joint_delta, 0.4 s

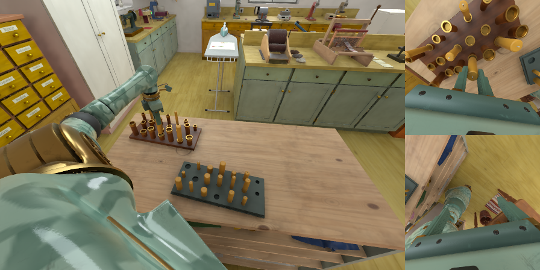R joints 142 74 -119 125 -110 121 -172, 329 -336 368, 0 1 -100, 0 -100 -1, 110. L joints 11 63 8 77 103 -123 14, 355 623 140, -1 0 -100, -23 -97 0, 22. Torso joints 432. Base. Camera 95 59 613, 50 51 -70, 71 -70 0

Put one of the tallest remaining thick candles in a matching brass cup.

R501500500500500501500500 L501492502496489503494478 B500500500
